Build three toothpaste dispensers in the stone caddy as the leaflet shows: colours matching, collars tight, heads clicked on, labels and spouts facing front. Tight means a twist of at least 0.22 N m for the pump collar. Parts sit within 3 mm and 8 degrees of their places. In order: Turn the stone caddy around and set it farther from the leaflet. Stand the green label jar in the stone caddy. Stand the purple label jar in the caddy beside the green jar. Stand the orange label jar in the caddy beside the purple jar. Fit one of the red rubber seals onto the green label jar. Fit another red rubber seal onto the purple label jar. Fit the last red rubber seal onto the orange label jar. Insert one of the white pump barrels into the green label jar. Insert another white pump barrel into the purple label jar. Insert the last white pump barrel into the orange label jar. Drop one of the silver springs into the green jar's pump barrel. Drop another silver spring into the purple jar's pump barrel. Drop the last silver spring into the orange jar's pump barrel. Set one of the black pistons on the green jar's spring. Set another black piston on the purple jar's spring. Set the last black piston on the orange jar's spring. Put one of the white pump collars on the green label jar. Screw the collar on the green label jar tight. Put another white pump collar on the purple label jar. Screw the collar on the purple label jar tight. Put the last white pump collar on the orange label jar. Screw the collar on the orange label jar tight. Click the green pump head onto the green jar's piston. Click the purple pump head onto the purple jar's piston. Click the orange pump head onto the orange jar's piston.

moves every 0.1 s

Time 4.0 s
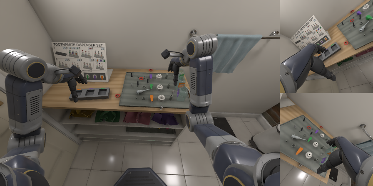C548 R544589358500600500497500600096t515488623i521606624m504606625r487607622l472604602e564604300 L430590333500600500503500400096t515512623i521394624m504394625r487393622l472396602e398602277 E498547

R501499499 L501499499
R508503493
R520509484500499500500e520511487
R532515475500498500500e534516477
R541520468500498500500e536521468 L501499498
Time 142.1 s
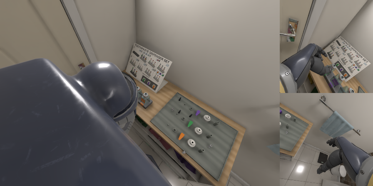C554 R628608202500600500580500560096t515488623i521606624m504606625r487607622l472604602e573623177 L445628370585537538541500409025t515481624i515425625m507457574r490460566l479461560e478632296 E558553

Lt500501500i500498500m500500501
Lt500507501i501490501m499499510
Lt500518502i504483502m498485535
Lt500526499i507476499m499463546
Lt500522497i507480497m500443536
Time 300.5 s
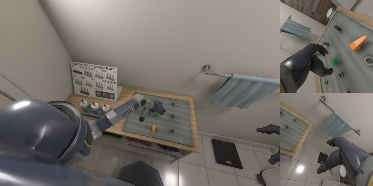C550 R622610273500600500536500593096t515488623i521606624m504606625r487607622l472604602e588625222 L532674345508593536402501520056t515489624i524418625m506418625r490460566l478461560e440627290 E526550

hold
hold
L500510503500501501500t500495500i500504500m500504500
L500519506500501502500i500505500m500505500
L500519507t500495500i500505500m500505500
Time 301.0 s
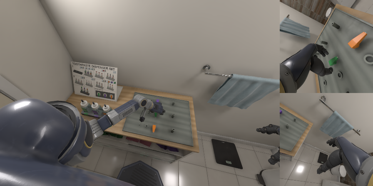C550 R622610273500600500536500593096t515488623i521606624m504606625r487607622l472604602e589625223 L532678347507593536402500521050t515485624i524421625m506421625r490460566l478461560e441627292 E526550

L500516506t500496500i500505500m500505500
L500512504t500496500i500505500m500504500
L499508502t500501500i500501500m500501500
L499504501t500495499i500502499m500503499r500500499l501500499
Lt500498500i500501500m500501500r501500500l501500500
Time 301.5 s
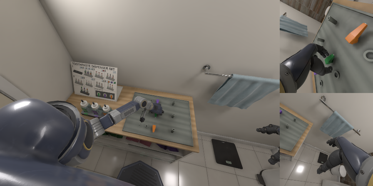C550 R622610272500600500536500593096t515488623i521606624m504606625r487607622l472604602e589625222 L532685349507593536402499520041t515482624i524426625m506426625r490460566l479461560e442626293 E526550

Lt500495500i500503500m500503500l500500499
Lt500489499i499506500m500506499r500499498l500499498
Lt500501500i500499500m500499500r499500500l500500501
Ll500500501
L499499498
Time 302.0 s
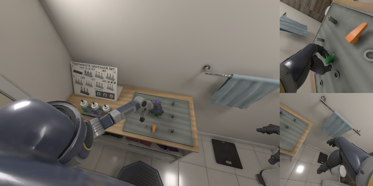C550 R622610272500600500536500593096t515488623i521606624m504606625r487607622l472604602e589625222 L532685349507593536402499520035t515477624i524428625m506428625r490460566l479461559e442626293 E526550

hold
L500499499
hold
hold
hold
Lt500492500i500508500m500508500
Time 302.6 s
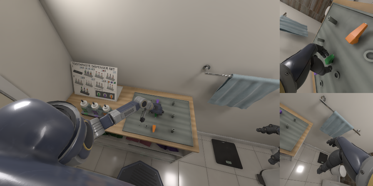C550 R622610272500600500536500593096t515488623i521606624m504606625r487607622l472604602e589625222 L532685349507593536402499520038t515480624i524426625m506426625r490460566l478461559e442626293 E526550

Lt500488500i500511500m500512500
L499499499t500489500i500512500m500512500
Lt500498500i500501500m500501500
Lt500496499i499502499m500501499r500500499l501500499
Lt501487496i499505498m500505497r500500497l501500497
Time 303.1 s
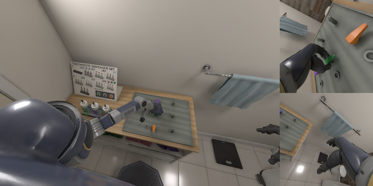C550 R622610272500600500536500593096t515488623i521606624m504606625r487607622l472604602e589625222 L532684349507593536402499521020t515471624i524435625m506435625r490460566l479461559e442626293 E526550

Lt502481493i498509497m500509496
Lt502483494r500500497l501500497
Lt501482494i499511497m499511496r500500497
Ll501499498
Lr500499497l500500498
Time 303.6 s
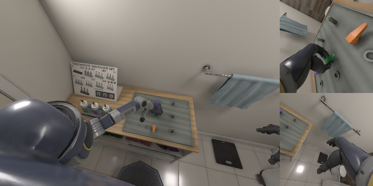C550 R622610272500600500536500593096t515488623i521606624m504606625r487607622l472604602e589625222 L532684349507593536402499520017t515468624i524436625m506437625r490460561l479461555e442626293 E526550

Ll500500498
hold
L496492500r500499498l500499498
L490479500e491497501
L476471501
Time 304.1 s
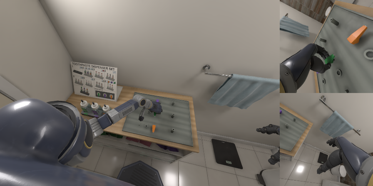C550 R622610272500600500536500593096t515488623i521606624m504606625r487607622l472604602e588625222 L529679349507593537402499521017t515469624i524437625m506437625r490459558l478460552e440626293 E526550

L460469501499500500500r500499498l500499499
L449472502
L444474502499501501500
L443476502
L442477503498500501500e476493487
